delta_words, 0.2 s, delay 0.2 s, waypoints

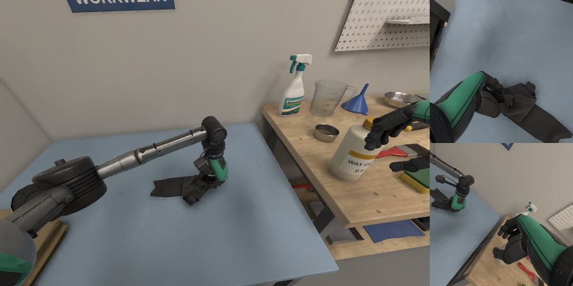R 294 204 209, -9 97 24, -34 -26 90, 30, tips 15 24 124, 21 69 125, 4 69 125, -13 70 122, -28 72 109. L -51 468 360, -59 79 19, -75 -62 24, 17, tips 15 -31 125, 21 -63 126, 4 -63 126, -13 -62 122, -28 -62 110. Base. Head 14 33. Camera 1316, -2 63 77, 100 3 0

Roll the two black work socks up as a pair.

R up 1 tipaway 0 open 1t500500500i500500500m500499500r500500500l500501500 L right 10 up 22 near 4 tipnear 2 ccw 2 tipright 6 open 12t500506500i500494500m500494500r500493500l501490499 B500500500 E498501
